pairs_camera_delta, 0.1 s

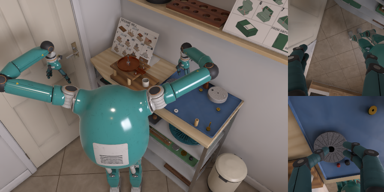R 274 -149 1626, 0 69 72, 61 57 -55, 32, tips 0 -25 145, 12 24 146, -12 24 147. L -538 -111 1426, 1 69 73, 93 26 -26, 126, tips 0 75 145, 12 -74 147, -12 -74 147. Base. Camera 1198, 0 -69 -73

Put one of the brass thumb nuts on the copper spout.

R: position x=+57 y=+27 z=+4 rotation rx=+0.0 ry=-7.9 rz=-8.4 grip=+1 thumb thumb_x=+0 thumb_y=+0 thumb_z=+0 index index_x=+0 index_y=+0 index_z=+0 middle middle_x=+0 middle_y=+1 middle_z=+0 | L: position x=+0 y=+0 z=+0 rotation rx=+0.0 ry=+0.0 rz=+0.0
